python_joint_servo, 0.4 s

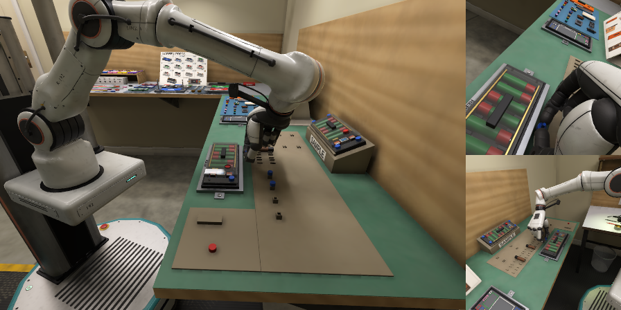R joints -8 40 70 -4 113 -140, 583 195 843, -22 -8 -97, -35 94 0, 0, tips 25 50 154, 26 80 156, 9 64 89, -14 61 80, -31 60 72. Torso joints 347. Base. Camera 749 -343 1143, -32 83 -46, 93 37 1
arm.servo_j([-0.143, 0.690, 1.215, -0.061, 1.976, -2.442])
arm.gripper.move(0.000)
arm.move_thumb(0.025, 0.050, 0.154)
arm.move_index(0.026, 0.080, 0.156)
arm.move_middle(0.009, 0.064, 0.089)
arm.move_ring(-0.014, 0.061, 0.080)
arm.move_little(-0.031, 0.060, 0.072)
torso.move(0.347)
base.move(0.000, 0.000, 0.000)

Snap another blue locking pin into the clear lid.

arm.servo_j([-0.100, 0.571, 1.293, 0.063, 1.824, -2.318])
arm.move_thumb(0.025, 0.056, 0.152)
arm.move_index(0.027, 0.075, 0.154)
arm.move_ring(-0.014, 0.061, 0.079)
